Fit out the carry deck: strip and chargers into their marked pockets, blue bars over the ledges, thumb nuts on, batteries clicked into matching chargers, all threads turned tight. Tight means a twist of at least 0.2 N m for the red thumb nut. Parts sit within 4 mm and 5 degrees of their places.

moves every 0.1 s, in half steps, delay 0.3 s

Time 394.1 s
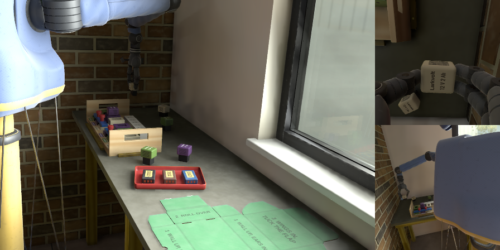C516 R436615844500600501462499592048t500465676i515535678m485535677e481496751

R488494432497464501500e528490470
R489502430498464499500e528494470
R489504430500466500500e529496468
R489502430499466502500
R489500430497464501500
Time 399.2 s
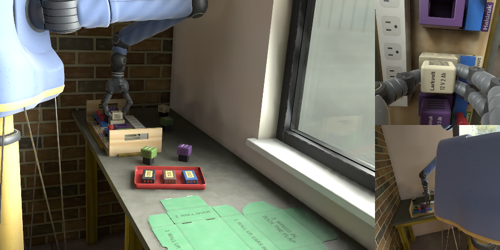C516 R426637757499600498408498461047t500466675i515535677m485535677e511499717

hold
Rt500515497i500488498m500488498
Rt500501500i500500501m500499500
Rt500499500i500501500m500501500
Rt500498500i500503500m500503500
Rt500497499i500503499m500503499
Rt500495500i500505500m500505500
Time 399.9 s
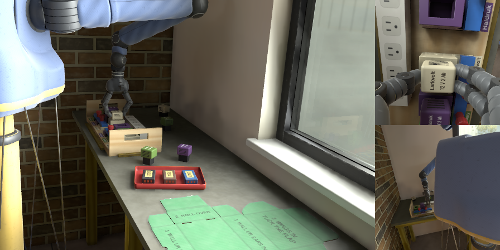C516 R425637757499600498408498461048t500465676i515536678m485536678e511499717

Rt500494500m500504500
Rt500496501
hold
hold
hold
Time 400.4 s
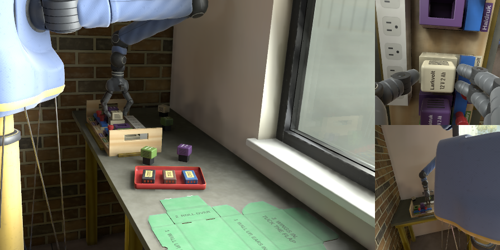C516 R425636757499600498408498461061t500458676i515542678m485542678e511499717

hold
R498476499t500499500i500501500m500502500
R499454502
R509440517500498500500e505460480
R522438537500496500500t500499500i500501500e504456479
R538460561500492500500e503472483
R548486578500490500500e501492494
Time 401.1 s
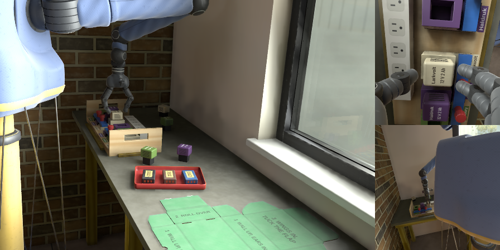C516 R426630757499600498408498461064t500456676i515543678m485543678e511496715

R553500586501490498500e497500505
R553506586501488498500e495506511
R553510583501488498500e492506516
R553510583503490499500e491510518
R553508583503490499500e490510520
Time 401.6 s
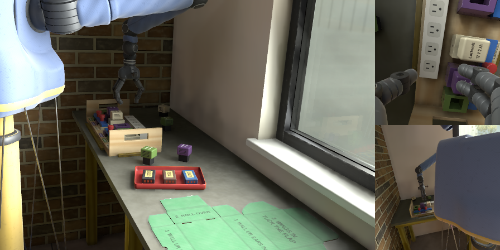C516 R439624777499600498411498454065t500455676i515543678m485544678e511489714

R553508583503490499500e482506529
R551508585504490498500
R553508586504488498500
R553510583501488498500
R553510583501490498500e471516543
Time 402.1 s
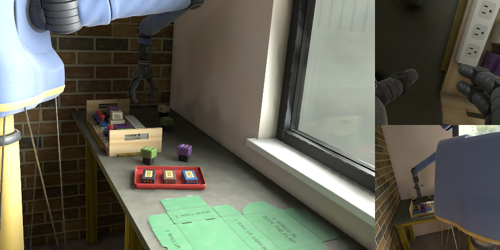C516 R454627801499600498417498445066t500455676i515543678m485544678e507490720

R553508583504490498500e468514546
R553508583504490498500
R550508579504490498500e471542543
R546508575504490498500e470544542
R534506556503492499500e470530538
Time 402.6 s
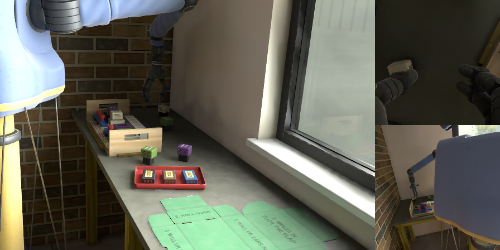C516 R470630824499600498423498436066t500455676i515543678m485544678e500493731

R522502537e475518529
R509498517502498497500e488516516
Re496514507
R498498496
hold
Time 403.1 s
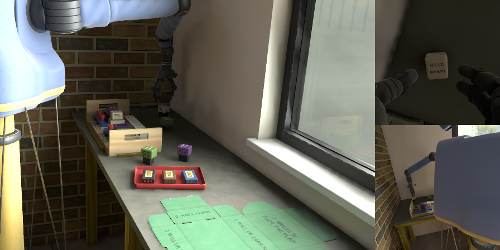C516 R480633841499600499428499431066t500455676i515543678m485544678e492499741

hold
R497498501500494500500
R497498498500484500500
R497498498500476500500
R498498496500470500500e498510503
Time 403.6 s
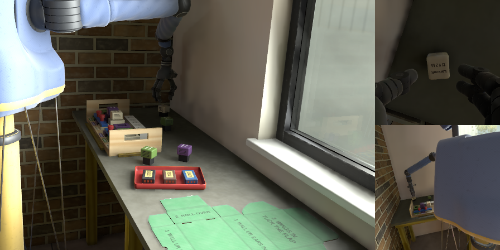C516 R480633841500600499428500430066t500455676i515543678m485544678e492500741

R498500496500466500500e502520501
R499500497500464500500
R498500499500464500500
R496498500502464501500
R497500498503464499500e498510503
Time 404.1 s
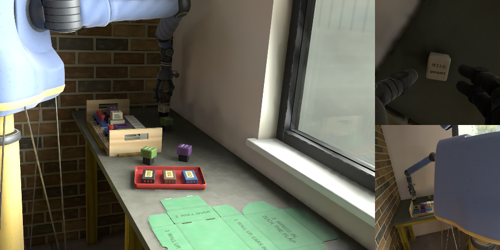C516 R480634840500600499450499414066t500455676i515543678m485544678e493501741

R499498497501464498500e502520501
R498500496500466500500
R497500498500466500500
R496500500500464500500
R497498498500464500500e493508508
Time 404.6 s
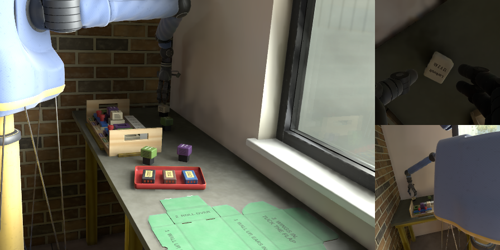C516 R481634840500600500483500402066t500455676i515543678m485544678e493501741

R499498497500464500500e503522499
R499500497500466500500
R499500497500466500500
R497500498503464499500
R497500498503464499500e498510503
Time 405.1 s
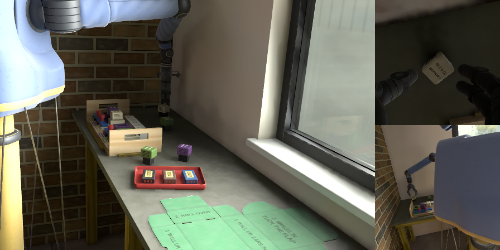C516 R480635840500600499514499401066t500455676i515543678m485544678e493501741

R497500498500464500500e497518505
R497502498500466500500
R499504497500466500500
R499504497500464500500
R497506498500464500500e496518507
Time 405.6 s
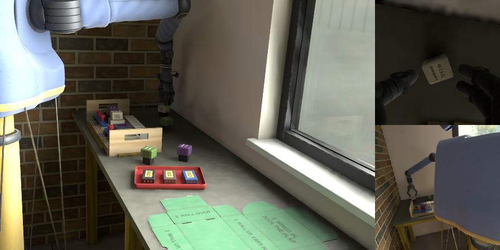C516 R481636840500600500550500413066t500455676i515543678m485544678e493502741

R497510498500468500500e504532500
R499516497500472500500e501526503
R499522497500482500500
R497528498
R496524500
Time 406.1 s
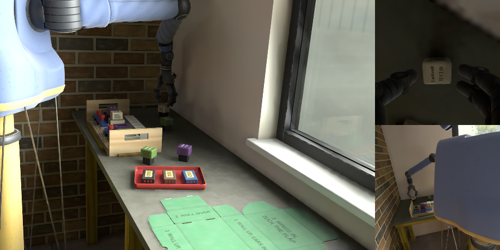C516 R481639840499600500575500434066t500455676i515543678m485544678e493503742

R496516500
R497508498
hold
hold
hold
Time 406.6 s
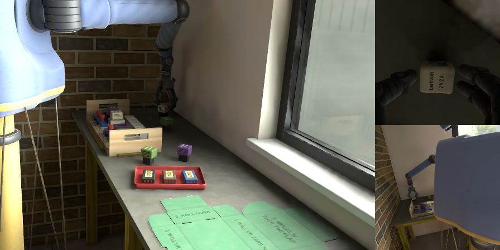C516 R481646840499600499578500438066t500455676i515543678m485544678e491507743

Rt500504500i500496500m500496500
R498496499t500505500i500495500m500495500
Ri500495500
Rt500505500i500495500m500495500
Rt500505500i500495500m500496500
Rt500501500i500495500m500496500
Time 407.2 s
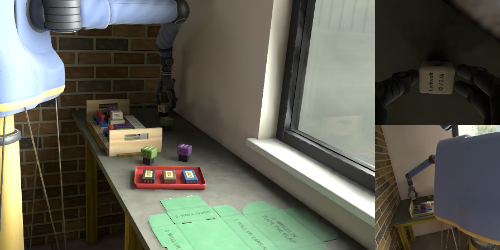C516 R481646840499600499578500438059t500459676i515540678m485540678e492508743

Rt500499500i500495500m500496500
Rt500501500i500499500m500500501
Rt500513497i500492498m500493499
Rt500525493i500485496m500485496
R497494498t500531489i500478493m500478493
R495480492501504498500t500529490
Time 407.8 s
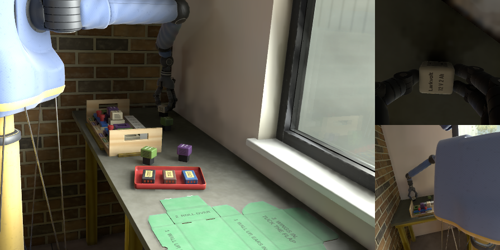C516 R481646840499600499578500438052t500461677i515535678m485536678e492508743

R491466488501510498500t500529490i500476493m500477493
R484458476500520500500
R479454466500530500500
R476452462500534500500
R474454461499536502500
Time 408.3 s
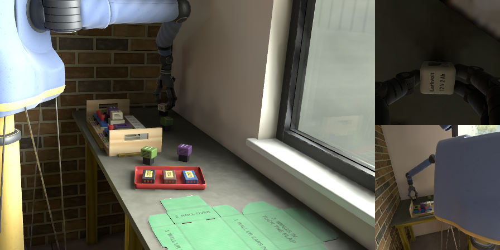C516 R480643839500600500576500435048t500465676i515534678m485535678e493506741

R474454461499536502500
R476456462499534502500
R476456462497536501500
R474456461497536501500
R474456461500536500500
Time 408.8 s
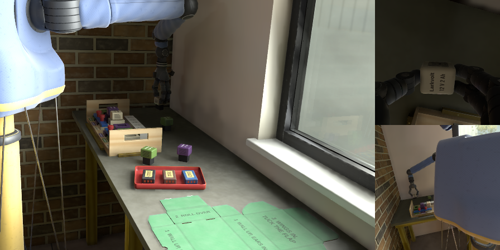C516 R475633830500600501554501416048t500465676i515534678m485535678e501501731

R474456461500534500500
R476456462497534501500e512488479
R477460465497532501500e507482485
R482470472497524501500e505484489
R485478482499516502500e501486494
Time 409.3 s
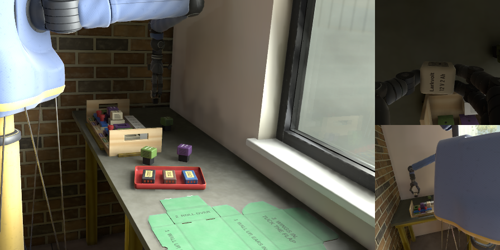C516 R468620818500600501520501402048t500465676i515534678m485535678e507498722

R492486490500508500500
hold
hold
R497496501
hold
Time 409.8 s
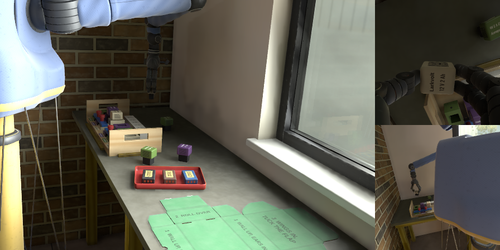C516 R464614812500600501499501400048t500465676i515534678m485535678e509493719

hold
B498501497
B491503485
B482507469
B474511456
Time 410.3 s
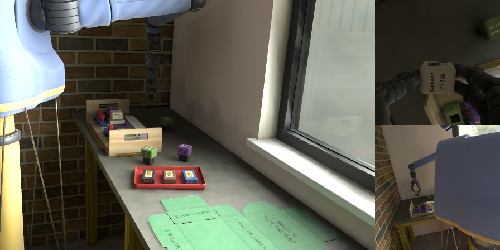C516 R464614812500600500499500400048t500465676i515534678m485535678e509493719

B468513445
B464514436
B462516433
B462516434
B466514440
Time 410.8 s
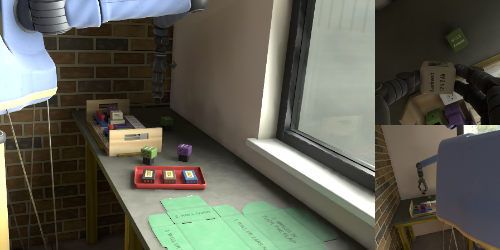C516 R477613784500600500486500401048t500465676i515534678m485535678e509492685

B471511449
B478508462
B487505477
hold
hold
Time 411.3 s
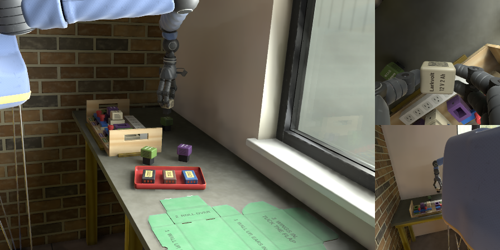C516 R490613732500600501464501407048t500465676i515534678m485535678e498493629

hold
hold
hold
hold
hold
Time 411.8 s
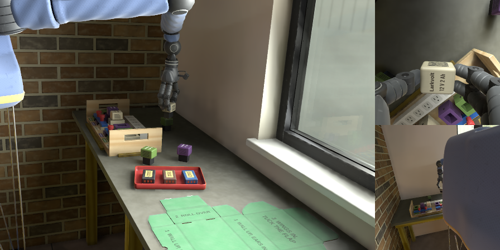C516 R492614723500600500460500408048t500465676i515534678m485535678e495493620

hold
R486500492500506500500
R470504480500516500500
R454508468500524500500
R442512460499530502500
